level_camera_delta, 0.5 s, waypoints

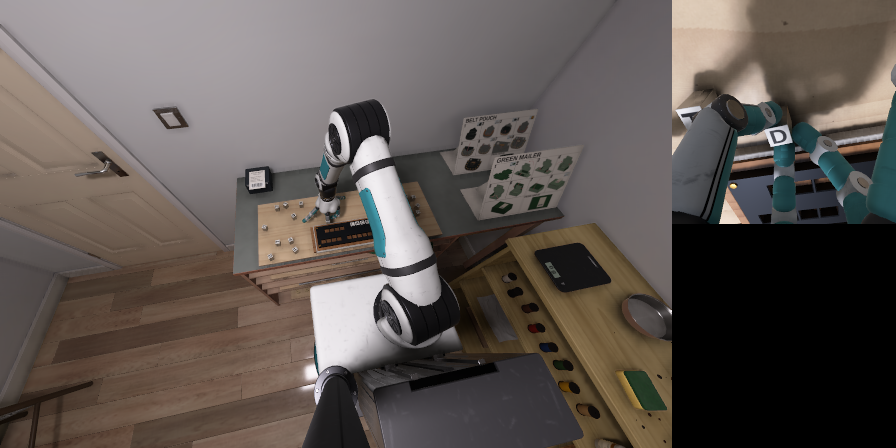R -33 888 556, 0 100 0, 57 0 -82, 16, tips 0 -16 147, 113 -36 129, 9 12 147, -10 14 147, -109 -35 133. Base. Head -10 60. Camera 1747, 0 87 50, 100 0 0

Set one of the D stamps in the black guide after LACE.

R500477501500499500484t500507496i493502506m497496497r504494496l505502504 B500500500 E499500
